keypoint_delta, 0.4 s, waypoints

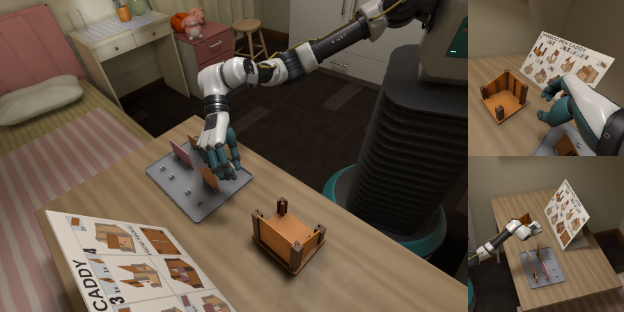R -53 450 400, 28 88 -39, -37 -28 -89, 27, tips 15 25 124, 23 68 126, 6 68 125, -10 41 66, -21 39 60. Base. Camera 601, -8 71 70, 99 11 0

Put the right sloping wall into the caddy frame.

R412536566564450465535471480t500500500i500501499m500500500r500500500l500500500 B500500500
